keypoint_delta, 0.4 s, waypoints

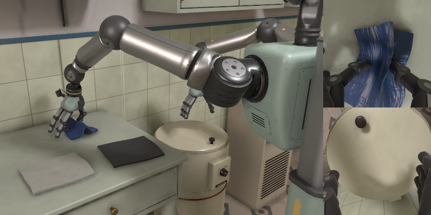R 174 542 1419, 0 100 0, -93 0 -37, 126, tips 0 -75 145, 23 74 147, 0 74 147, -23 74 147. L -364 523 1210, -16 98 14, 61 -1 79, 28, tips 0 28 144, 23 -88 140, 0 -18 144, -23 -88 140. Camera 1393, 0 34 94, 100 0 0

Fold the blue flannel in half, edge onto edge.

R500500501500501499500501499 L497502504496503478519502507t500489498i500509505m500509498r500509505
